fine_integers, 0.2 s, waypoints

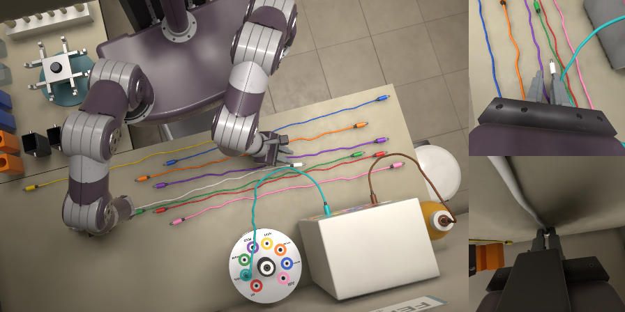R 257 -514 18, -12 -76 -64, 99 -15 -1, 12. L 331 155 45, 41 57 -71, 82 -57 1, 19. Base. Camera 438 -78 1343, -13 6 -99, 41 91 0
25725,-51392,1846,18441,15910,-8687,1199,33080,15511,4524,-23276,-12177,-9581,1884,0,0,0

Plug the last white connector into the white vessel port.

25613,-51391,1539,18492,15983,-8696,12,34119,15840,3604,-23276,-12193,-9578,1884,19,-5,-2
